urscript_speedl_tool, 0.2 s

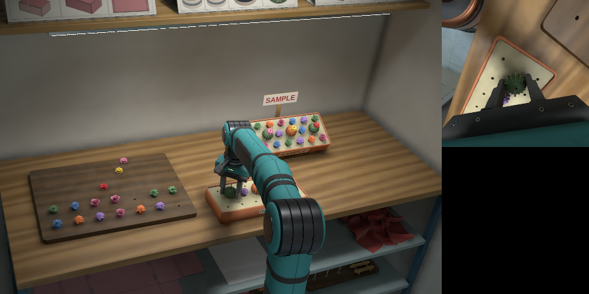R 139 1122 1483, 0 100 0, -93 0 37, 41. Base. Camera 1190, 5 54 84, 100 -10 0

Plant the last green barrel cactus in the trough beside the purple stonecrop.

speedl(in_tool([0.000, 0.000, 0.000, 0.00, 0.00, 0.00]), a=5)
rq_move(166)
set_base([0.000, 0.000, 0.00])
